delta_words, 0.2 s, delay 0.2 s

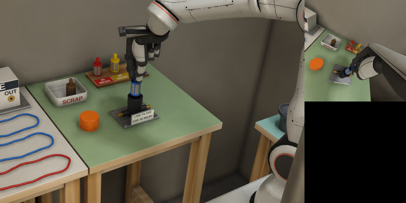R 12 722 1274, 1 100 -1, -33 1 94, 2, tips 20 55 176, 34 79 178, 9 77 178, -14 59 86, -30 57 78. Camera 873, 4 54 84, 100 -8 0

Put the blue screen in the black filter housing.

R right 1 down 4 near 4 tipaway 4 close 2t502504499i499497499m499499499r500500500l501500500
